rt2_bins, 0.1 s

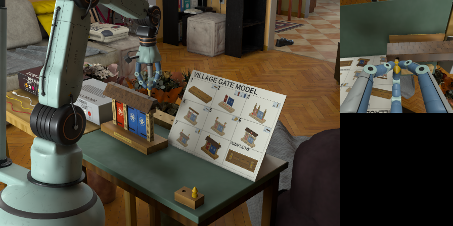R 410 11 253, 0 0 -100, 72 70 0, 10, tips 0 -12 146, 11 7 146, -12 7 146. Base. Camera -877 -978 812, 76 53 -38, 57 -82 -1

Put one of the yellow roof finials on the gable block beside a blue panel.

0 128 128 127 130 128 128 255 128 128 128 128 128 128 128 128 128 128 128 128
